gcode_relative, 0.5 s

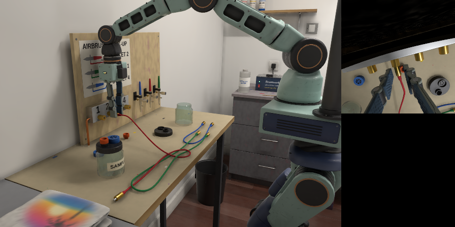R 618 249 113, -2 -1 -100, 15 -99 1, 28. Base. Camera -136 971 407, 55 -79 -29, -82 -57 0

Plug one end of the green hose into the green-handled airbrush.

G91 G1 X-28.1 Y-16.5 Z33.5 A0.0 B0.0 C-6.8 S27.5
